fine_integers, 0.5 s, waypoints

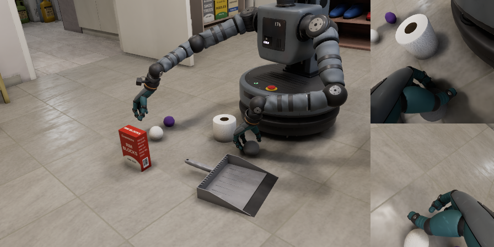R 597 -303 111, 4 26 -96, 43 -87 -22, 33, tips 58 38 118, 21 77 125, 4 95 125, -12 78 121, -28 67 109. L 331 104 37, -17 21 -96, -16 96 24, 33, tips 58 -38 118, 21 -78 125, 4 -95 125, -13 -78 122, -28 -67 109. Camera 1170 962 762, -47 -76 -45, -83 56 -8
59678,-30332,11146,-28179,-6355,-1455,3306,5796,3807,11796,2105,7745,12502,433,9481,12544,-1247,7823,12126,-2781,6716,10915,33135,10394,3734,2695,-29619,-3462,3332,5784,-3818,11819,2127,-7815,12538,408,-9487,12530,-1286,-7811,12196,-2788,-6735,10912

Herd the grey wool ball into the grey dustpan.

59680,-30330,11130,-28179,-6354,-1452,3349,5845,3769,11846,2102,7769,12481,429,9465,12543,-1220,7888,12130,-2776,6709,10922,32367,15590,3668,1995,-29944,-3566,3253,5788,-3810,11818,2012,-7617,12537,405,-9470,12529,-1289,-7802,12199,-2778,-6720,10909
